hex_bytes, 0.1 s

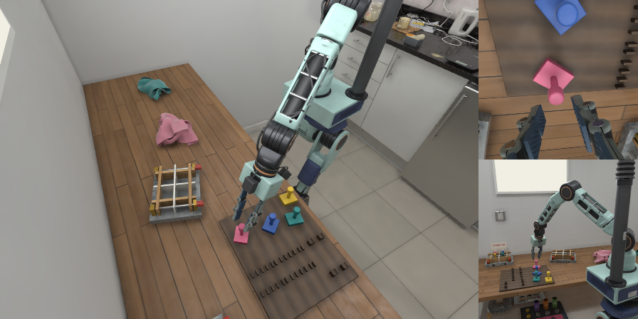R 23 655 383, -28 93 -25, 66 0 -75, 38. Camera 765, 1 72 69, 100 -2 0

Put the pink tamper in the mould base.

8277FA859800800800B96
